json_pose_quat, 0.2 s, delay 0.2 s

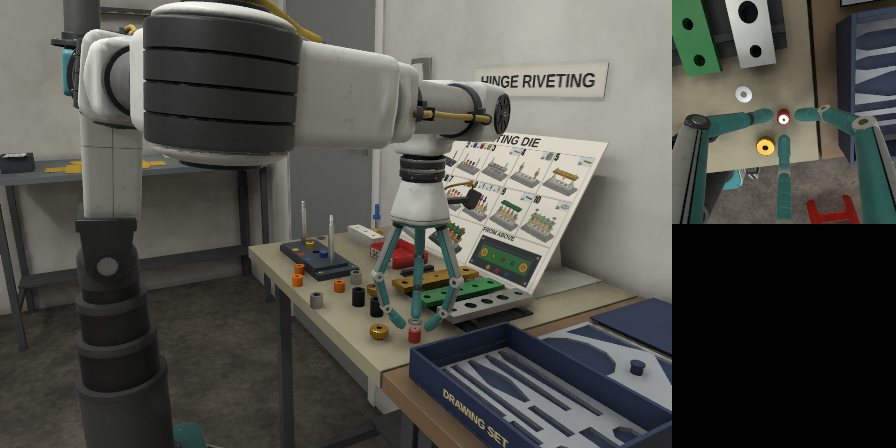R 400 -396 37, 0 0 -100, -59 -81 0, 30, tips 0 -21 200, 18 11 200, -19 11 199. Base. Camera 28 -931 356, 40 88 -27, 91 -42 0
{"arm": {"position": [0.400, -0.396, 0.037], "rotation": [0.000, -0.951, 0.311, 0.000], "gripper": 0.030, "thumb": [0.000, -0.021, 0.200], "index": [0.018, 0.011, 0.200], "middle": [-0.019, 0.011, 0.199]}, "base": [0.000, 0.000, 0.000]}

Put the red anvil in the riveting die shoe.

{"arm": {"position": [0.400, -0.395, 0.025], "rotation": [0.000, -0.950, 0.311, -0.001], "thumb": [0.000, -0.022, 0.200], "index": [0.019, 0.011, 0.200]}}
